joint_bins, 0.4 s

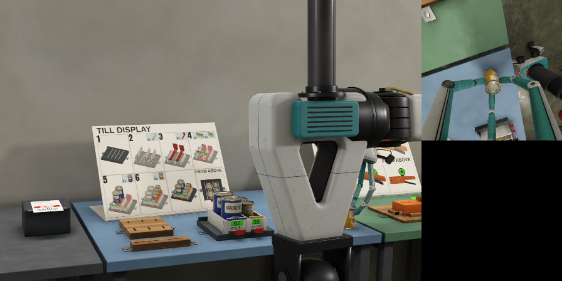R joints 85 91 -87 99 -75 84 60, 410 -437 875, -3 27 -96, -59 77 24, 36, tips 0 -22 199, 22 13 199, -21 13 199. Torso joints 294. Base. Camera -892 672 1298, 89 -44 -14, -45 -89 2

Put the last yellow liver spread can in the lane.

134 124 138 137 129 139 149 31 128 128 128 128 128 128 128 128 128 128 128 128 128
